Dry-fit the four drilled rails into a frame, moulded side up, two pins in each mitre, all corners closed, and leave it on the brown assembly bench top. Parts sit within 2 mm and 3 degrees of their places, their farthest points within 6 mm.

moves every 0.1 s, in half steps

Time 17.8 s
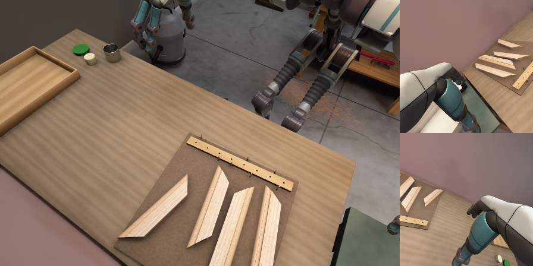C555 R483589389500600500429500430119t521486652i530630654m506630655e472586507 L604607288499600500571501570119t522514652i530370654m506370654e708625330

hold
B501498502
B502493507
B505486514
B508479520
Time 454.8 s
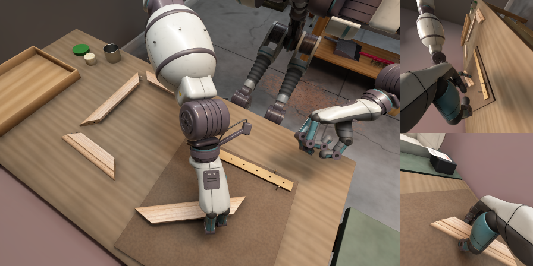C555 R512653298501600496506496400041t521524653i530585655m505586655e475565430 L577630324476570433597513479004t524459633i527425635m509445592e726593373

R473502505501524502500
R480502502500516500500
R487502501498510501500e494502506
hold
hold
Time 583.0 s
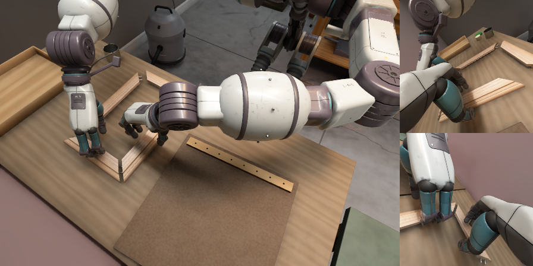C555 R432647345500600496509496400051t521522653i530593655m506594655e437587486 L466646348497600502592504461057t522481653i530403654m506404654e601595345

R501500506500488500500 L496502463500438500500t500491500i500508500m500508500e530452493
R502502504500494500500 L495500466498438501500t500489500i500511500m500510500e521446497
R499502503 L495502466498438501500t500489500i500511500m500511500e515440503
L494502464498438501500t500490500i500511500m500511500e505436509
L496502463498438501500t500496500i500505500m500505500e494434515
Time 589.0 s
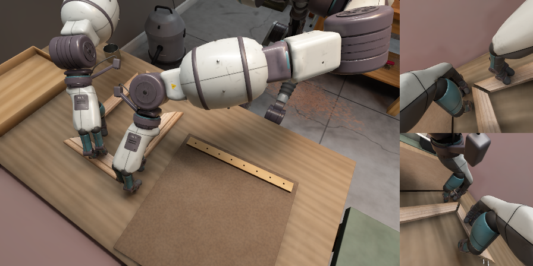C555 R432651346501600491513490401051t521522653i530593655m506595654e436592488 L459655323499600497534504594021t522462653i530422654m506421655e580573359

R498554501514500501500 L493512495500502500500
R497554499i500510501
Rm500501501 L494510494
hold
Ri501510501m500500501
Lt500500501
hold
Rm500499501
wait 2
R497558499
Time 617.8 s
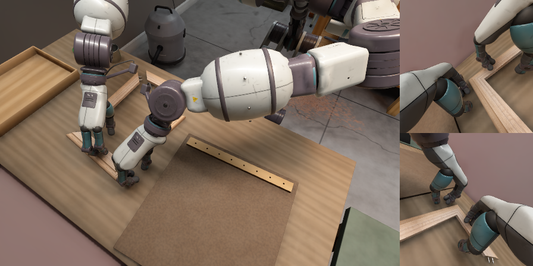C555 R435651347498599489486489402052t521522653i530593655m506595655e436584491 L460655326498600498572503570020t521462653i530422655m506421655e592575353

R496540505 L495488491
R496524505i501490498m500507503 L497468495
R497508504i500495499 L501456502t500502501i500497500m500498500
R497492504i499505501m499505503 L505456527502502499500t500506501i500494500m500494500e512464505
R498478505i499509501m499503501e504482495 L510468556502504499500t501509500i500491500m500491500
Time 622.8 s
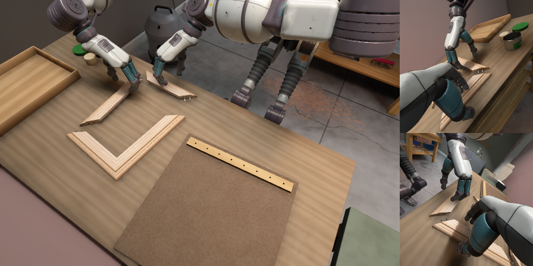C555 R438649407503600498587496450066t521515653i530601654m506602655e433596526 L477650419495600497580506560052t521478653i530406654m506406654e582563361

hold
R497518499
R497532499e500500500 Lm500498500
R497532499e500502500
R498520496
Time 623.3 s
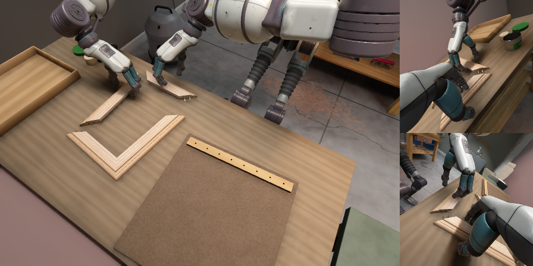C555 R437654407503600498587496450066t521515653i530601654m506602655e433596526 L477650419495600497580506560052t521478653i530406654m506405654e582563361

Lm500499501
hold
Lm500500501
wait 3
R497504499 Li500499501
hold
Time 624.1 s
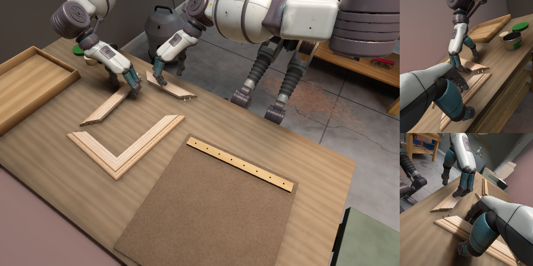C555 R437655407503600498587496450066t521515653i530601654m506602655e433597526 L477650419495600497580506560052t521478653i530406655m506405655e582563361

R497504499
Li500498500
hold
Rt500499500 Lm500501500
R500502500
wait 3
Li501498501
hold
R497504499
hold
Li500497500
hold
hold
R499502498500502500500t500504500i500496500m500496500
R501502497500504500500t500505500i500495500m500495500
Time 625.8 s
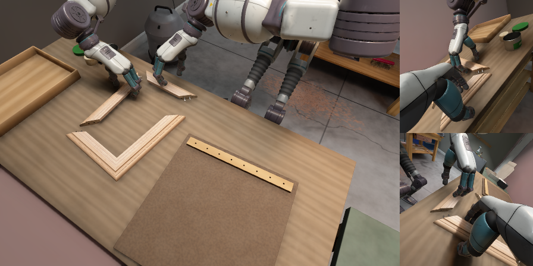C555 R437655407503600498586497450065t521515653i530601654m506601655e433597526 L477650419495600497580506560052t521478653i530406654m506406654e582563361

Ri500495500m500495500
Rt500504500i500495500m500495500 Lm501501500
Rt500504500i500495500m500495500
Ri500496500m500495500 Li500497501
Rt500504500i500496500m500495500
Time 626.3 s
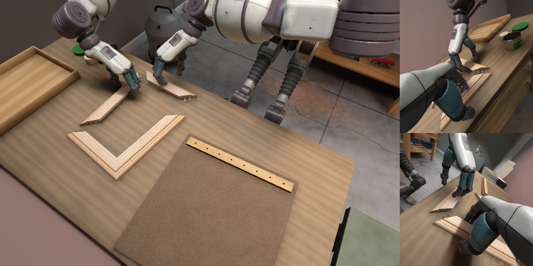C555 R438655407503600498586497449051t521521653i530592654m506593655e433597526 L477650419495600497580506560052t521478653i530406654m506406654e582563361

Rt500504500i500496500m500495500
Rt500504500i500496500m500495500
Rt500504500i500496500m500494500 Lm499499500
Rt500499500i500496500m500500499
Ri500496500
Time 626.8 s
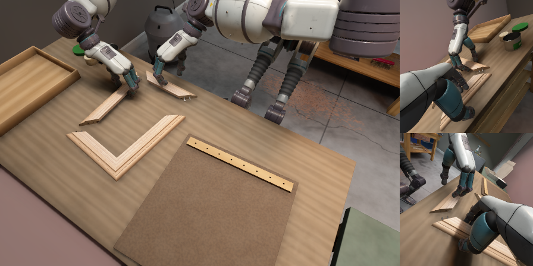C555 R438655407503600498586497449044t521523653i530587655m506588655e433597526 L477650419495600497580506560052t521478653i530406655m506406654e582563361

Rt500505499i500499500m500497499
Rt501512498i500497499m500495499
Rt501516497i500494498m500494499
Rt501514498
Ri500493499
Rm500494499
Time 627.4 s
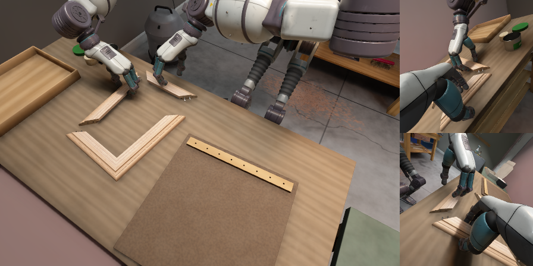C555 R438655407503600498586497449041t522525653i530587654m506587654e433597526 L477650419495600497580506560052t521478653i530406655m506406654e582563361

hold
hold
R503504501500504500500
R507504505500506500500 Li501498500
R511504508502506499500
R511504508502504499500
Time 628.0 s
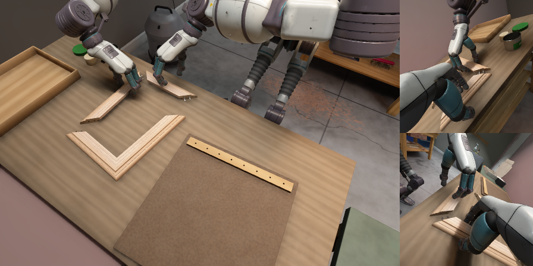C555 R440655408503600498584497446041t521525653i530586655m506587655e433597528 L477650419495600497580506560052t521478653i530406654m506406654e582563361

R510504506 Li501498501
R509504504499502498500
R505504502
hold
hold
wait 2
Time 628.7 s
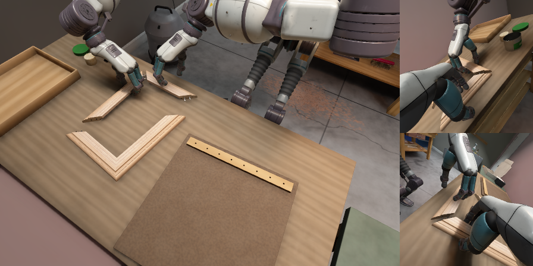C555 R441655409503600498583496445041t521525653i530586655m506587655e433598530 L477650419495600497580506560052t521478653i530406655m506405654e582563361

Li500498501
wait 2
Li500498500
R499504498
R504504498500502500500
R506504499
R504504500500502500500
R504504500
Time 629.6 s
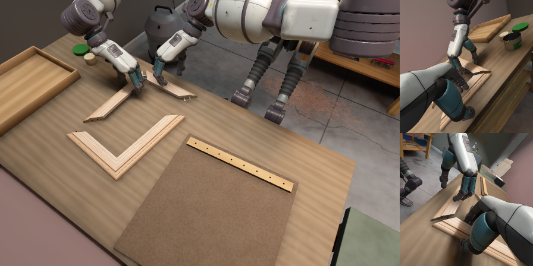C555 R442655409502600498583497444041t520525653i530586654m506587655e434598531 L477650419495600497580506560052t521478653i530406654m506406654e582563361

R503504501
R502504504
R501504502
R499504498500502500500 Li500497501
R499504498
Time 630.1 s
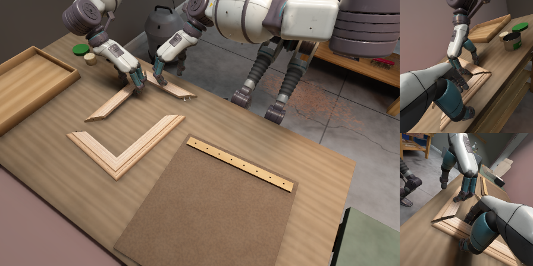C555 R443655409502600498582497443041t521525653i530586654m506587655e434598531 L477650419495600497580506560052t521478653i530406655m506405654e582563361

hold
hold
Li501498500
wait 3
R501504497502502499500
R504504498
R505504502500502500500
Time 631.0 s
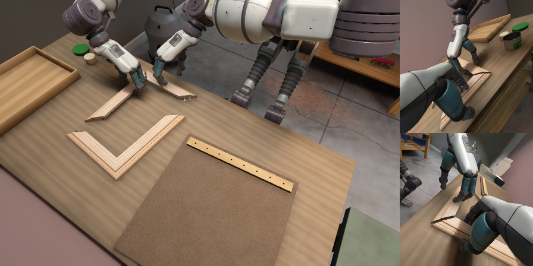C555 R444655409503600499582497443041t521525653i530586654m506587655e434598531 L477650419495600497580506560052t521478653i530406654m506406654e582563361

R506504503
R506504503 Lm500500501
R507504501 Li500498501
Rt503514498m500494498
hold
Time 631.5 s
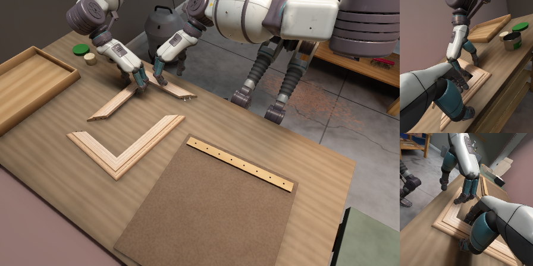C555 R445655410502600498582497442041t521524653i530585654m506586654e434598533 L477650419495600497580506560052t521478653i530406655m506406655e582563361

hold
Li500497501
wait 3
R500502500t502507499i500497499m500497499
R500500500t500501500i500499500m500499500
R499500498t500499500i500501500m500501500 Lm501500500
R497500499i500501500 Li501496500
Rt501500500i500502500m500501500
Rt500499500m500502500
Rt500495500i500505500m500506500
Rt501492500i500510500m500510500 Lm499499500
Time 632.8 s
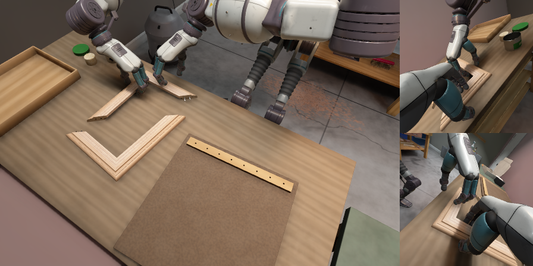C555 R445655410502600498582497442048t520521653i530589655m506590655e434598533 L477650419495600497580506560052t521478653i530406654m507406654e582563361

Rt501494500
Rt501499500i500506500
R497500499 L499512498i500497501
R497494499t500502500 L500502500
R497484499e500490500 L502490499
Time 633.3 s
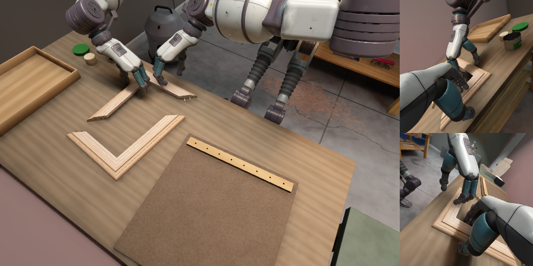C555 R445654410502600498582497442060t521517653i530598655m506598655e434598533 L477650419496600497580505560053t521478653i530405655m506405654e582563361

R496470497e500486500 L503474496e510480501
R494460497t500502500i500498500m500498500e500486496 L504462491t500502500i500499499m500499500e518474499
R475466491499498498500i500499500m500499500e498490483 L497462474t500505500i500497499m500495500e522480495
R453484485499496498500t500505500i500497500m500498500 L485476451t500506500m500495500e525496487
R446496480500496500500t500501500i500499500m500498500 L469486426e522504486
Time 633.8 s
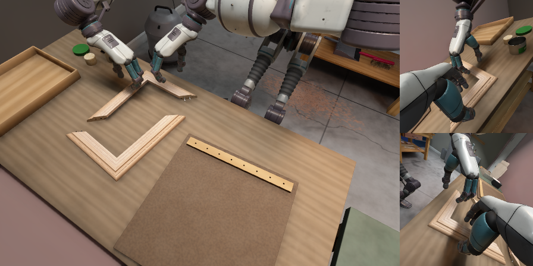C555 R440646408503600497582496443057t522520653i530596655m506597655e434595530 L477642414497600497580504560061t521482653i530401654m506401654e587559360

R451504481502496499500t500501500m500499500 L460498410e523514480
R465502487t500505499i500496499m500497499 L456498403e519522480
R480500493500498500500t500501500i500499500m500499500 L457498405e513518486
R490500499t500503500i500498500m500498500 L455498406e508518489
Rt500499500i500501500m500500501 L452498408e501518493
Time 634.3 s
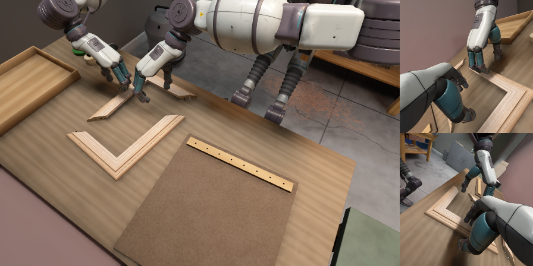C555 R432647405504600498584495445051t522523653i530594654m506594654e433595524 L467642392498600498580503560064t521484653i530400654m506400654e591563357

Rt500499500m500499500 L448500410500496500500e487524498
Rm500501500 L445502412500492500500e479526503
Rm500500499 L438502416501490502500e465526510
L432500421498488501500e456520520
L429502425498486501500e444524526
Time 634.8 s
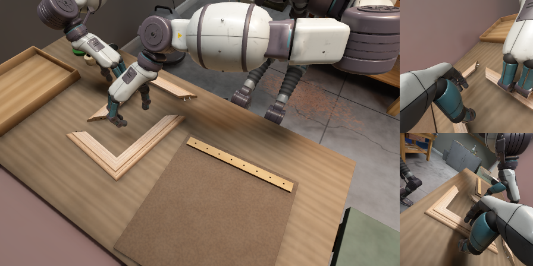C555 R432647405504600498584496445052t521522653i530594654m506594654e433595524 L450642366499600499576502565064t521484653i530400654m506400654e583570358

L426502427498484501500e436528533
L425502425498482501500
Re501500502 L428502430498484501500e431558536
L437502439498486501500e440570533
L451504452498488501500e447570532
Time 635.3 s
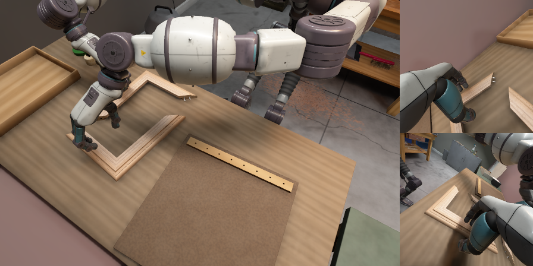C555 R432647405504600498584496445052t521522653i530594654m506594654e433595524 L434642349500600499567500574064t521484653i530400654m506400654e566582367

L464504467498492501500e458554528
L475500479e475528521
L488500491496498502500e485510510
Le496504502
hold
